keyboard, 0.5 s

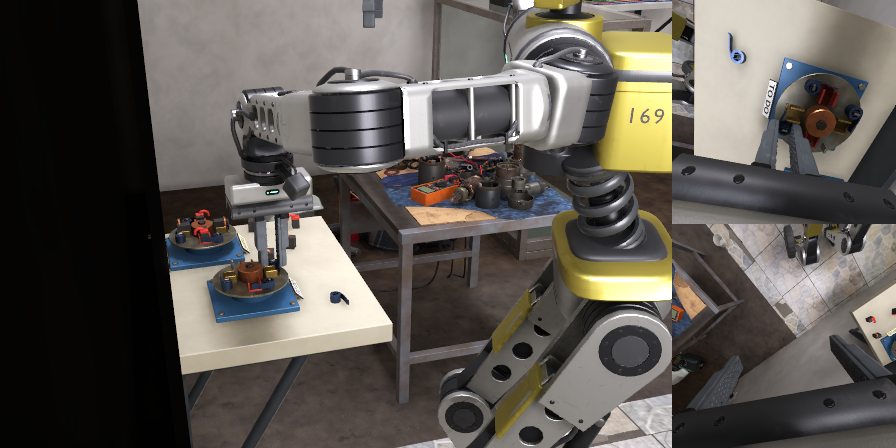R 66 204 1441, 0 100 0, -17 0 -99, 110. L -96 464 963, 0 100 0, -96 0 -30, 15. Base. Camera 511, -1 40 92, 100 1 0

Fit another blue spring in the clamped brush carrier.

L> z15
